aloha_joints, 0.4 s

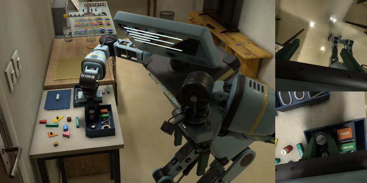R joints 124 63 -103 123 -99 95 -18, 419 -338 821, -5 -26 -97, -98 20 0, 29. L joints 48 117 19 127 133 -100 42, 297 361 1095, 0 0 -100, 0 -100 0, 110. Torso joints 340. Base. Camera 636 839 1641, -32 -80 -52, -93 37 0
[0.830, 2.035, 0.333, 2.221, 2.319, -1.739, 0.732, 1.00, 2.172, 1.091, -1.792, 2.147, -1.732, 1.660, -0.307, 0.26, 0.340, 0.000, 0.000, 0.000]

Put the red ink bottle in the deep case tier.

[0.828, 2.037, 0.334, 2.220, 2.319, -1.738, 0.731, 1.00, 2.225, 1.098, -1.731, 2.122, -1.648, 1.718, -0.348, 0.26, 0.340, 0.000, 0.000, 0.000]
